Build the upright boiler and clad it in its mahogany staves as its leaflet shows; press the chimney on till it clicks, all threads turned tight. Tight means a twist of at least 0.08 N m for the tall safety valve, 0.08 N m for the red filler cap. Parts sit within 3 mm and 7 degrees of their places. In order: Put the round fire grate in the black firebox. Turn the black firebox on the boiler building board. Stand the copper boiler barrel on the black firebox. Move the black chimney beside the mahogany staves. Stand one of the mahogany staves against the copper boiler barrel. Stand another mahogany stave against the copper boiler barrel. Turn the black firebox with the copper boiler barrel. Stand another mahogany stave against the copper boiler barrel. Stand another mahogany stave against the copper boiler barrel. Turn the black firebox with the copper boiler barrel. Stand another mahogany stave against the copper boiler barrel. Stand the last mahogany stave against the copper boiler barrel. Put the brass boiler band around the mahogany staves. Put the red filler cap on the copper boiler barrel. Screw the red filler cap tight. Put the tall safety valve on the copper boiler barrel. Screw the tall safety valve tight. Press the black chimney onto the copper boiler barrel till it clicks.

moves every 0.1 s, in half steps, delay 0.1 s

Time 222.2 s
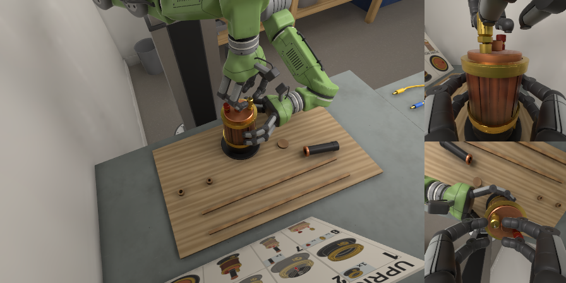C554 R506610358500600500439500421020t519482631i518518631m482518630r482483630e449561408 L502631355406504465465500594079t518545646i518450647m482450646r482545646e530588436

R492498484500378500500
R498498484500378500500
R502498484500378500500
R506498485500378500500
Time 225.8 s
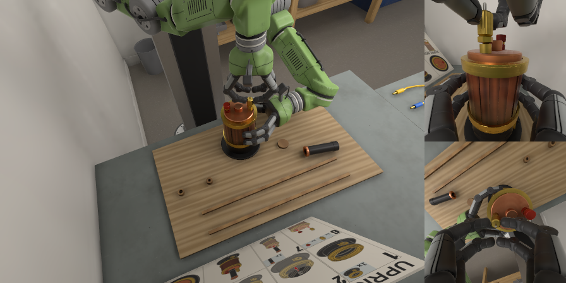C554 R510610359500600500401500515015t519485630i518516631m482507631r482493631e454570406 L502631355406504465465500594079t518545646i518450647m482450646r482545646e530589436

R504498500500550500500t500503499i500496498m500498498r500502498
R510498497499582502500t500506498i500492497m500495496r500505496
R511498494500606500500
R513498490498620499500m500495497r500505497
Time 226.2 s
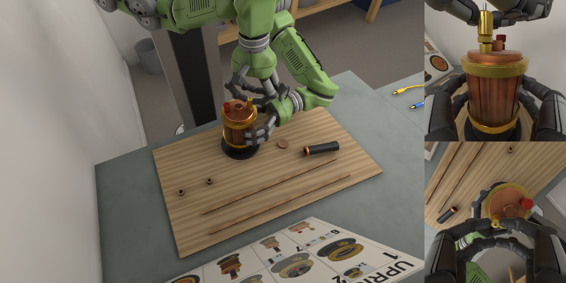C554 R512610358499600501422499563011t519488630i518514630m482506629r482494629e455567406 L502631355406504465465500594079t518545646i518450647m482450646r482545646e530589436

R510498487498622499500m500495498
R506498485500622500500
R502498484500622500500
R498498484500622500500e502480490
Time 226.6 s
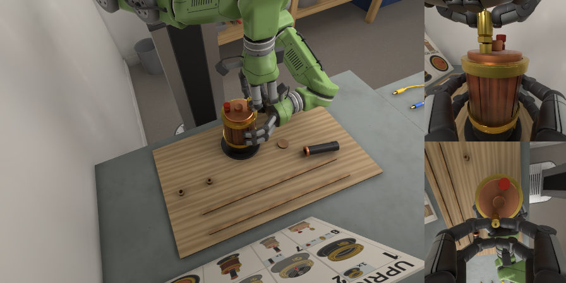C554 R514610355500600501498499600011t519488630i518514630m482506629r482494629e456561404 L502631355406504465465500594079t518545646i518450647m482450646r482545646e530589436

R495498485498622499500e499484491 Lt500469494i500548489
R491498485498622499500e497486492
R487500488500622500500e496480494 Le502496494
R485500490500624500500e493482497 Le501502498
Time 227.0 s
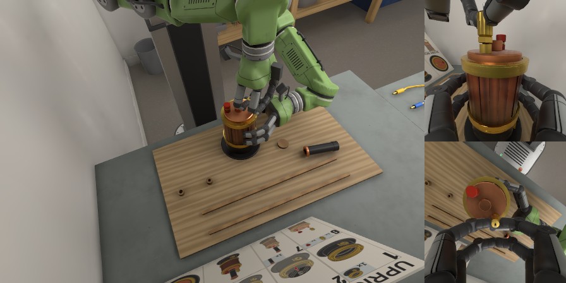C554 R512610351500600500575500566010t519487630i518514630m482506629r482494629e455557403 L502631355406504465465500594079t518545646i518450647m482450646r482545646e530588435

R483498493500622500500e492494499
R482498497500622500500e490504503 L497498501500500500500
R482500501500622500500e490504504
R481498505500622500500e489506506
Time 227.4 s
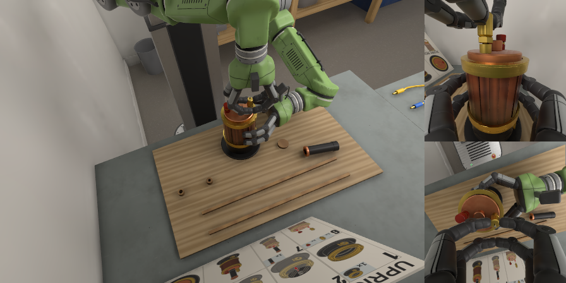C554 R509610350500600500599500485010t519487631i518513630m482506630r482494629e453557403 L502631355406504465465500594079t518545646i518450647m482450646r482545646e530588436

R482500508500622500500e488510508
R484500513500622500500e490512509
R488498514500622500500e492508510
R491500518500624500500e492506510
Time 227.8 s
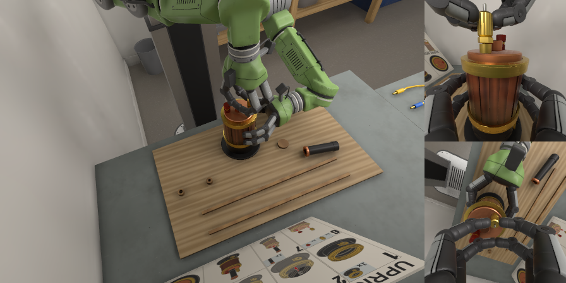C554 R506610352500600500562499422010t519487631i518513630m482506630r482494629e451558405 L502631355406504465465500594079t518545646i518450647m482450646r482545646e530589436

R493500519500624500500e494506509
R496500520500622500500e497508507
R501500520500622500500e500510506 Le501496496
R505498519500622500500e502504505
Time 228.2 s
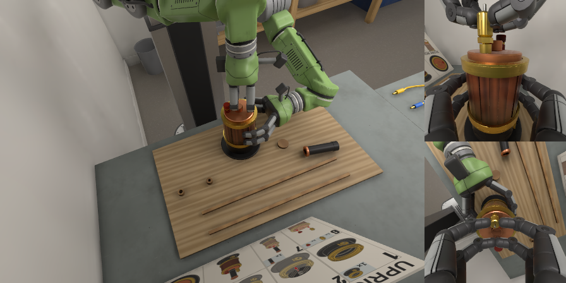C554 R505610356500600499469499405010t519487631i518513630m482506630r482494629e449560408 L502631355406504465465500594079t518545646i518450647m482450646r482545646e530589436

R508500516502618501500e506502502
R507500514500600500500e506498500
R507498509500574500500
R502498505500540500500
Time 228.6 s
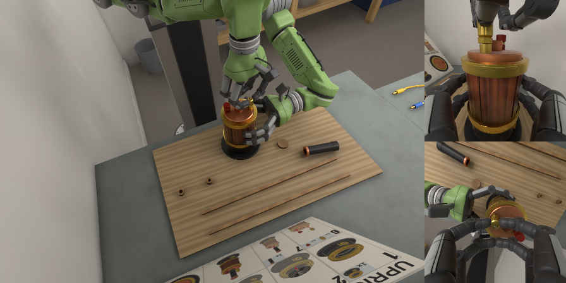C554 R507610358499600500415499448010t519487630i518514630m482506630r482494629e450560409 L502631355406504465465500594079t518545646i518450647m482450646r482545646e530588435

hold
Ri500496498m500496498r500504498
Rt500502498i500498499m500498499r500502499
Rt500502499m500499500r500501500
Rt500501500i500499500
Rt500499500i500499500m500500499r500500499
Rt500499500i500501500m500501500r500499500
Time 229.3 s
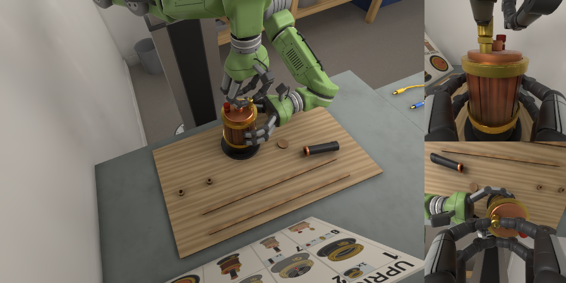C554 R507610359499600500412499453012t519487631i518515631m482507630r482493630e450559409 L502631355406504465465500594079t518545646i518450647m482450646r482545646e530588435

Rt500498500i500502500m500502500r500498500
Rt500498500i500503500m500503500r500497500
Rt500495500i500506500m500507500r500493500
Rt500496500i500504500m500509500r500491500
Rt500498500i500501500
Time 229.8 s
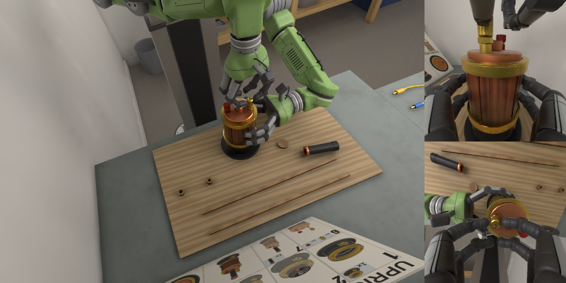C554 R507610359499600500412499453020t519483631i518519631m482511630r482488630e450559409 L502631355406504465465500594079t518545646i518450647m482450646r482545646e530588435

Ri500498500r500496501
R497500501500496500500t500501500
R496498500500476500500
R493498497500452500500r500499500
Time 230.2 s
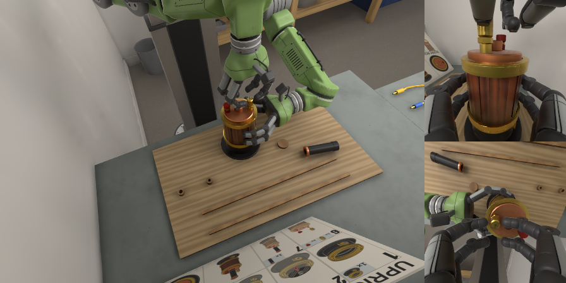C554 R507610358499600500415499447020t519482631i518518631m482517630r482483631e450559409 L502631355406504465465500594079t518545646i518450647m482450646r482545646e530588435

R490498494501420498500
R487498488501394498500
R489498485500380500500e503528488 Le501498498
R492498484500378500500e509530484 Le501496498
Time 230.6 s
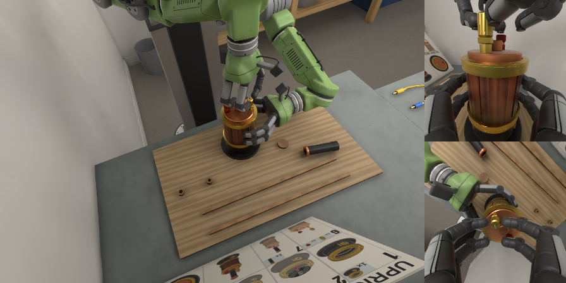C554 R505610356500600500467500405019t519482631i518518631m482517630r482482631e450563407 L502631355406504465465500594079t518545646i518450647m482450646r482545646e530588435

R496500483500376500500
R500498483500376500500
R506498485500378500500
R508498486498378499500
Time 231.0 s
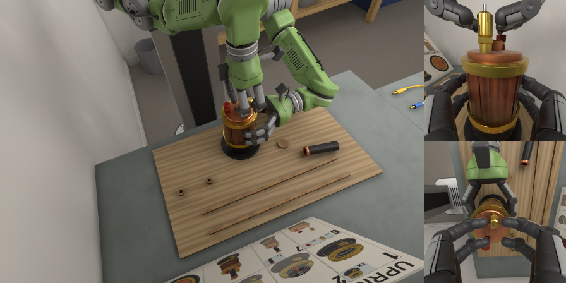C554 R506610352500600500552500414019t519482631i518518631m482517630r482482631e452567404 L502631355406504465465500594079t518545646i518450647m482450646r482545646e530588435

R511498489498378499500
R514498493500378500500e513500488
R516500498500378500500
R515500500500378500500
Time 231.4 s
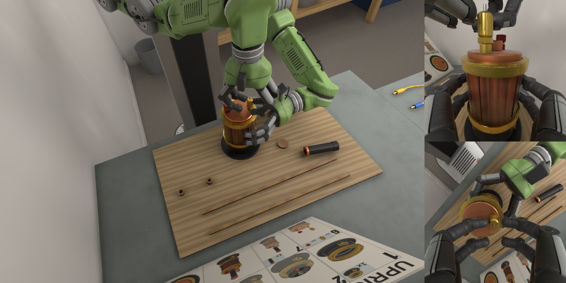C554 R508610350500600500597500474019t519482631i518518631m482517630r482482631e454568402 L502631355406504465465500594079t518545646i518450647m482450646r482545646e531588435

R516498504500378500500e514502493
R514498508500378500500e512496496 Le499504502
R513500512500378500500e507496503
R511498515501378498500e507500505
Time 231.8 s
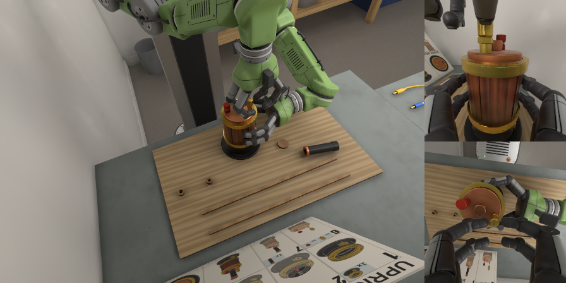C554 R512610351500600500576500565019t519482631i518518631m482517630r482482631e457569401 L502631355406504465465500594079t518545646i518450647m482450646r482545646e530588436

R508496516501378498500e504498506
R503498519500378500500e501502507
R499500519498378499500e498502510
R496500520500376500500e496504509
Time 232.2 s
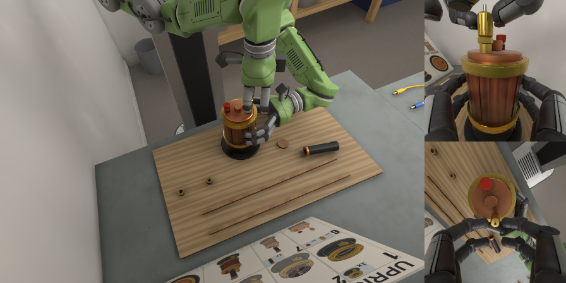C554 R514610355500600500498500600019t519482631i518518631m482517630r482482631e457569403 L502631355406504465465500594079t518545646i518450647m482450646r482545646e530588435

R493498519500378500500e494500509
R488498519500378500500e491498511 Le500504500
R485498516500378500500e487500510
R484500513500382500500e490506509
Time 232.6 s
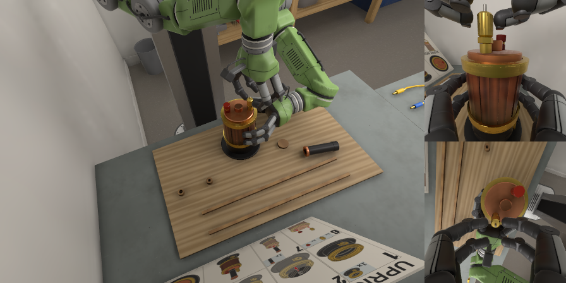C554 R513610358500600500430500572019t519482631i518518631m482517630r482482631e456569405 L502631355406504465465500594079t518545646i518450647m482450646r482545646e530588435

R485498509500402500500
R487500506500428500500
R492498503500460500500
hold
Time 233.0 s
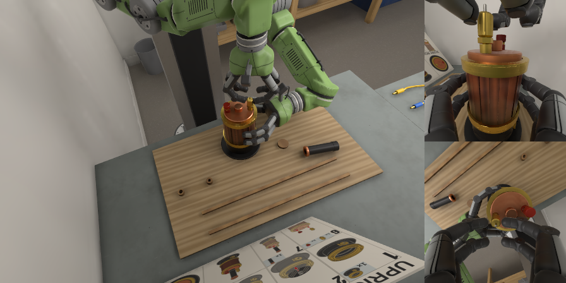C554 R510610359500600500401500516019t519482631i518518631m482517630r482482631e454571406 L502631355406504465465500594079t518545646i518450647m482450646r482545646e530588436

hold
hold
R497498501501500498500t500505500i500495500m500496501r500505500
R496498500
Rt500505500i500495500m500495500r500505500
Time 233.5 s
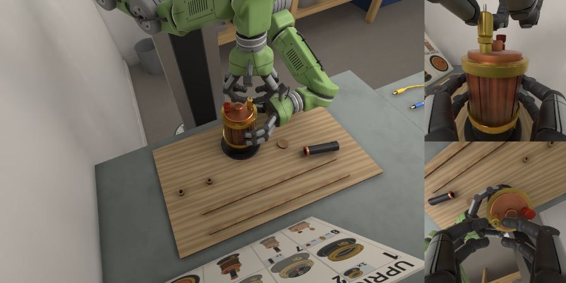C554 R510610359500600500401500514018t519483631i518517631m482517630r482483631e454571406 L502631355406504465465500594079t518545646i518450647m482450646r482545646e530588436

R497498501t500501500i500500499m500495500r500505500
Rt500498500m500495500r500505500
Rt500498499i500500499m500495500r500505500
Rm500495500r500505500
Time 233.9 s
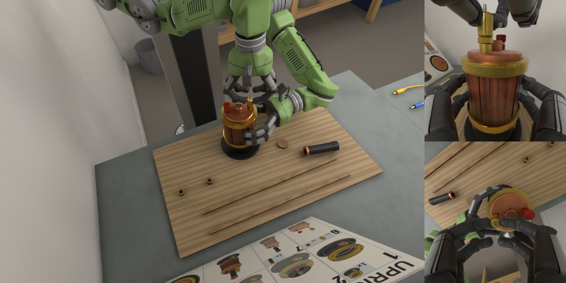C554 R510610359500600500401500514014t519485631i518515631m482510631r482490631e454571406 L502631355406504465465500594079t518545646i518450647m482450646r482545646e530588436

R497498501500504500500m500495500r500505500
R502498501500524500500t500502499i500498499m500498499r500501499
R505498498500550500500t500505499i500494498m500496497r500504497
R510500496500584500500t500505498m500495496r500505496
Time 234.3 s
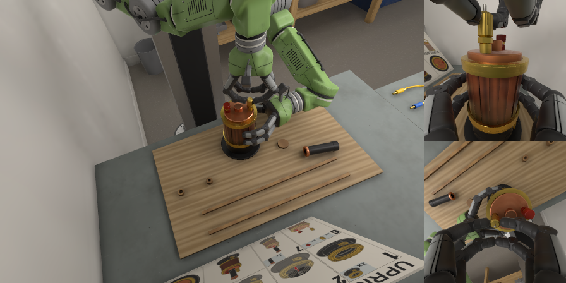C554 R510610359500600500402500520014t519485630i518515630m482507631r482493631e454570406 L502631355406504465465500594079t518545646i518450647m482450646r482545646e530588436

R511498494498610499500t500504499i500494498
R513498490498622499500
R510498487500624500500r500504498
R506498485500624500500
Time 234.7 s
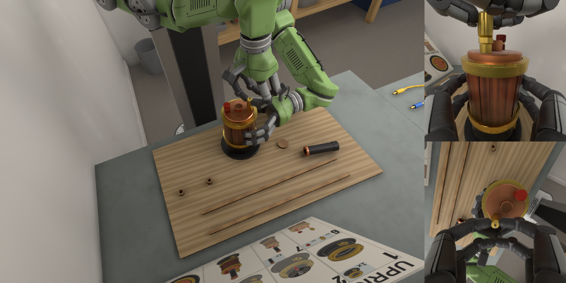C554 R513610357500600500447500585010t519488630i518514630m482506630r482494630e456564405 L502631355406504465465500594079t518545646i518450647m482450646r482545646e530588435

R502498484498624499500
R498498484498624499500e502484490
R494498483500624500500
R489500485500624500500
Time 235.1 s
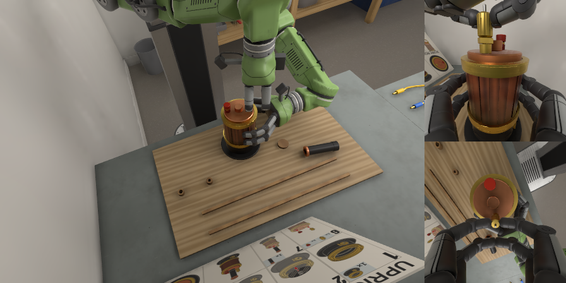C554 R513610354500600500522500598011t519487630i518514631m482506630r482494630e456561404 L502631355406504465465500594079t518545646i518450647m482450646r482545646e530588435

R488500487498624499500
R485500490498624499500
R481498493500624500500e493492497
R479500498501626498500e489500500
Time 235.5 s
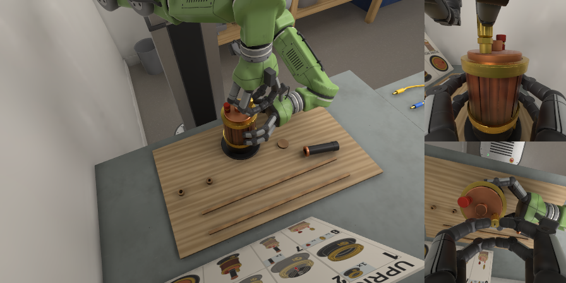C554 R511610350500600499594501535011t519487630i518514630m482506630r482494630e454556403 L502631355406504465465500594079t518545646i518450647m482450646r482545646e530588435

R480500503500620500500e488504502
R483500506500600500500e492502503
R487500506500574500500e495508502
R492498503500542500500e498506499
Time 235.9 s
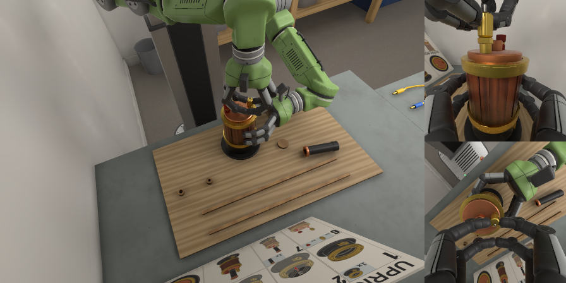C554 R507610350500600500591500459011t519487631i518513630m482506630r482494630e452557404 L502631355406504465465500594079t518545646i518450647m482450646r482545646e530588436

Ri500496498m500496498
Rm500497498
Rm500496498
Rm500497499r500503499
Rt500501500i500499500m500499500r500501500
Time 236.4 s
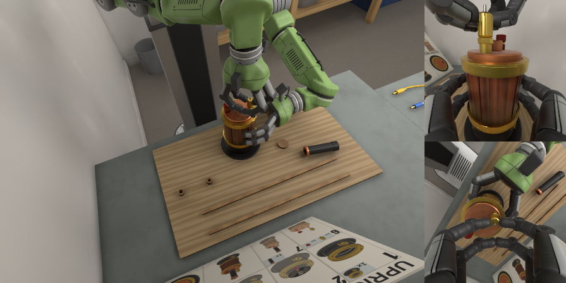C554 R507610350500600500586500449011t519486631i518513631m482506630r482493630e452557404 L502631355406504465465500594079t518545646i518450647m482450646r482545646e530589436

Rt500499500i500501500m500501500r500499500
Rt500498500
Ri500502499m500502499r500498499
Rt500498500i500503500m500503500r500497500
Rt500495500i500506500m500507500r500493500
Ri500504501m500509501r500491501
Rt500498499i500501500
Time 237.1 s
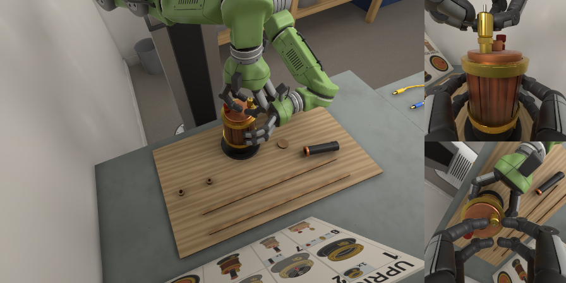C554 R507610351500600500586500449022t519481631i518519631m482513630r482487630e452557404 L502631355406504465465500594079t518545646i518450647m482450646r482545646e530589436

Rt500501499
Rt500502500m500502500
hold
Rt500501500
R499500504
hold
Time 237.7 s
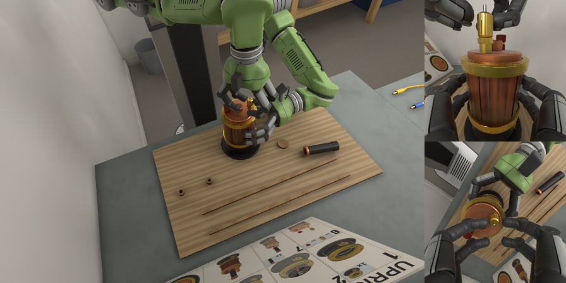C554 R507610351500600500586500449020t519482631i518518631m482517631r482483631e452557404 L502631355406504465465500594079t518545646i518450647m482450646r482545646e530589436

hold
R497498501
Rt500503500i500497500m500497500r500503500
R497498503t500505500i500495500m500495500r500505500
R496498505i500495500m500495500r500505500
Rt500501500i500495500m500495500r500505500
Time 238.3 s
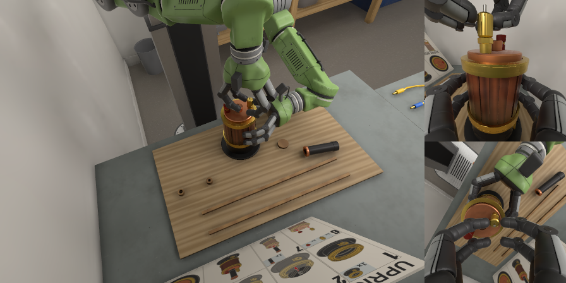C554 R507610351500600500586500449013t519486631i518515631m482514631r482486631e452557404 L502631355406504465465500594079t518545646i518450647m482450646r482545646e530589436

Rt500498500i500499500m500495500r500505500
Rm500495500r500505500
Ri500500499m500495500r500505500
Rm500495500r500505500
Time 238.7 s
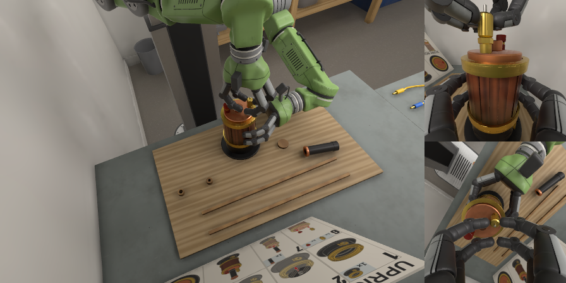C554 R507610351500600500586500449015t519484631i518515631m482508631r482492631e452557404 L502631355406504465465500594079t518545646i518450647m482450646r482545646e530589436

Rt500504498i500494497m500496497r500504497
Rt500510495i500485492m500489492r500511492
Rt500515491i500478486m500482485r500518485
R497498503499500497500t500514491i500478485m500481485r500519485
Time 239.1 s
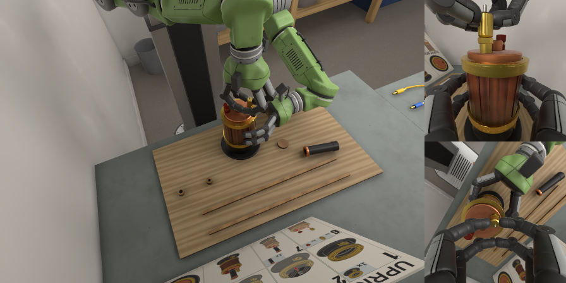C554 R507610351499600500586501449010t519487629i518513630m482506629r482494629e452557404 L502631355406504465465500594079t518545646i518450647m482450646r482545646e530589436

Rt500515491i500477484m500480485r500520485
Ri500476485
R497498503500502500500
R497498503500512500500i500476484
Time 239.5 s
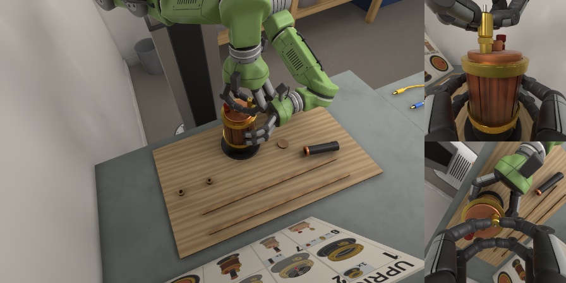C554 R507610351501600500586499449009t519488630i518513631m482506629r482494629e451558405 L502631355406504465465500594079t518545646i518450647m482450646r482545646e530589436

R496500505500524500500
R493500506500538500500e500504500
R493498508500552500500e497508501 Le501496496
R492498510500558500500e497506503
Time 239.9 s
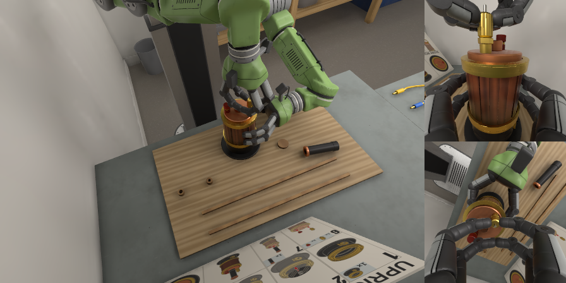C554 R506610352500600500574499432009t519488630i518513631m482506629r482494629e451558405 L502631355406504465465500594079t518545646i518450647m482450646r482545646e530589436

R492500510500560500500e497504503
R494500510500558500500e497502503
R494498510500558500500e499502504
R496498511500558500500e499504502
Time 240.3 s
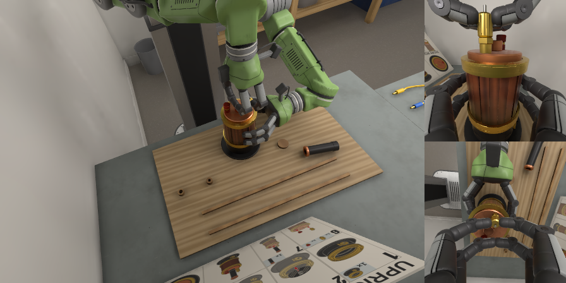C554 R505610353500600499540499408009t519488630i518513631m482506629r482494629e450559406 L502631355406504465465500594079t518545646i518450647m482450646r482545646e530588436

R496498511500560500500e499508502
R496500511500560500500e499508502 Le500500500
R494500510502558501500e499502502
R494500510502548501500e499502502
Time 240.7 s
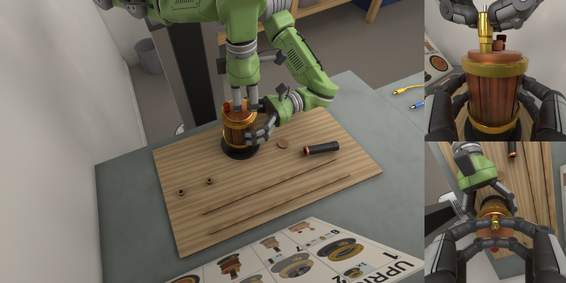C554 R505610355500600499499499400009t519488630i518513631m482506629r482494629e449560407 L502631355406504465465500594079t518545646i518450647m482450646r482545646e530589436

R494500509500534500500e499508502 L499498502e501498496
R493500506500518500500e499508502
hold
hold
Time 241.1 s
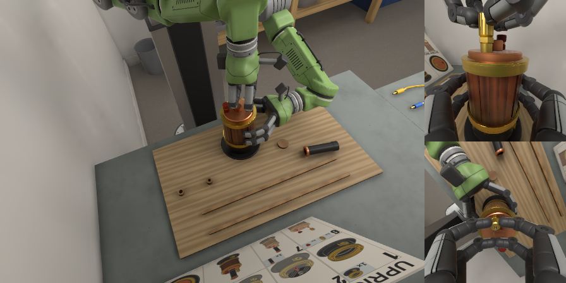C554 R506610356500600500478500402009t519489630i518513631m482506629r482494629e449561408 L502631356406504465465500594079t518546646i518451647m482450646r482545646e530588436

hold
R497498503500500500500
hold
hold
hold
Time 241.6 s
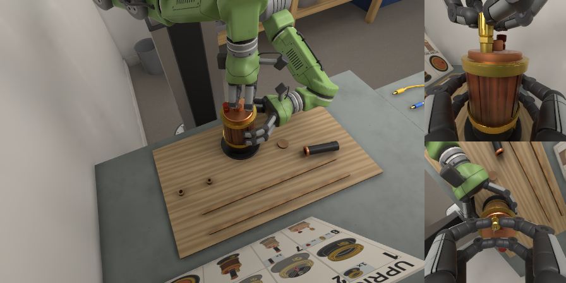C554 R506610356500600500478500403009t519488630i518513631m482506629r482494629e449561408 L502631356406504465465500594079t518546646i518451647m482450646r482545646e530588436

Rt500508495i500484491m500487492r500513492
Rt500501499i500497499m500497499r500503499
Rt500499500i500501500m500501500r500499500 Li499547489m499549489
Rt500498500i500502500m500502500r500498500
Rt500497500i500502500m500503500r500497500
Rt500497500i500502500
Rt500493500i500507499m500510500r500490500
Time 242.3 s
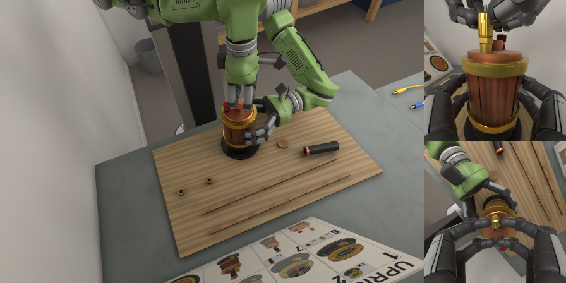C554 R505610356500600500478500403014t519486630i518516631m482508630r482492630e449561408 L502631356406504465465500594079t518545646i518450647m482450646r482545646e530588436

Rt500493500i500509499m500512500r500488500
Ri500506500m500510501r500490501
Rt500498500i500501500m500506501r500494501
hold
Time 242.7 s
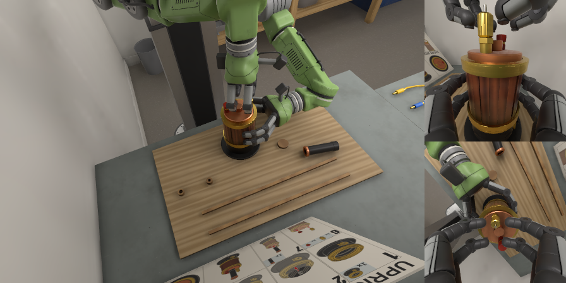C554 R505610356500600500478500402028t519479630i518523631m482519630r482481630e449561408 L502631356406504465465500594079t518545646i518450647m482450646r482545646e530588436

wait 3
R497498501
R495494502
R495488502
R497480503
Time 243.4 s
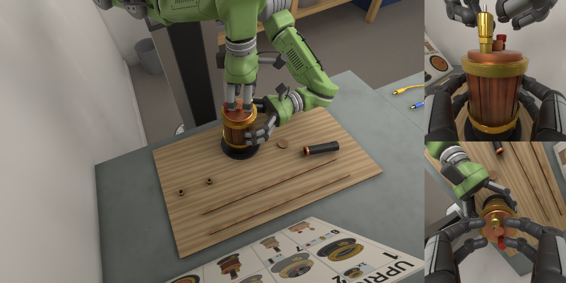C554 R505609356500600500478500402027t519479630i518522631m482521630r482479630e449561408 L502631356406504465465500594079t518545646i518450647m482450646r482545646e530588436

R497478503e504494495
R497478503e504498495
R497486501e504500495
R499492502e504498495
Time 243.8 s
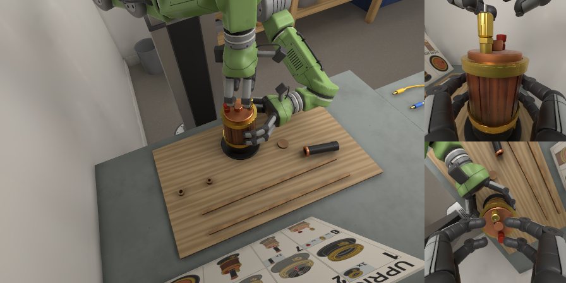C554 R505605356500600500478500402027t519479630i518522631m482521630r482479630e449560408 L502631356406504465465500594079t518545646i518450647m482450646r482545646e530589436

Re503500497
R499498502
hold
Lt500481498i500530497m500531497r500470495
Lt500497500i500505500m500505500r500495500
Lt500501500i500499500m500499500r500501500
Lt500501500i500499500m500499500r500501500
Lt500501500i500499500m500499500r500501500
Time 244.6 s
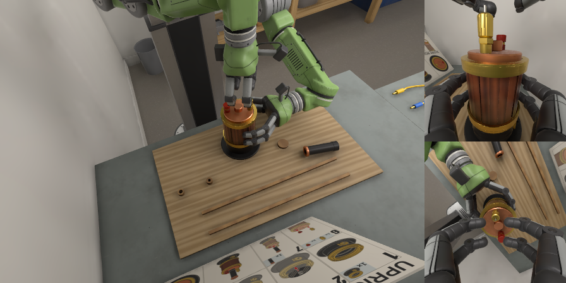C554 R505605356500600500478500402027t519479630i518522631m482521630r482479630e450559407 L502631355406504465465500594083t518548646i518448647m482448646r482548646e530589436

Lt500502500i500498500m500498500r500501500
Lt500509500i500493500m500493500r500508500
Lt500513500i500488500m500489500r500514500
Lt500510500i500491500m500492500r500511500
Lt500504500i500497500m500498500r500505500
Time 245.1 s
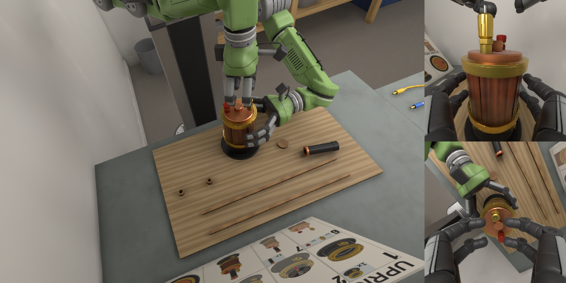C554 R505605356500600500478500402027t519479630i518522631m482521630r482479630e450559407 L502631355406504465465500594103t518559646i518439647m482440647r482558647e530589436

Li500502499
hold
Li500501500
hold
hold
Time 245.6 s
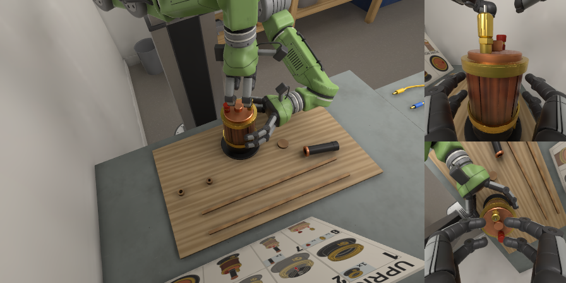C554 R505605356500600500478500402027t519479630i518522631m482521630r482479630e450559407 L502631355406504465465500594105t518560646i518439647m482439647r482560647e530589436

hold
Lt500503501i500497501m500497501r500503501
Lt500508501i500492501m500492501r500508501
Lt500509501i500489500m500489500r500511500
Lt500510499i500490499m500490499r500510499
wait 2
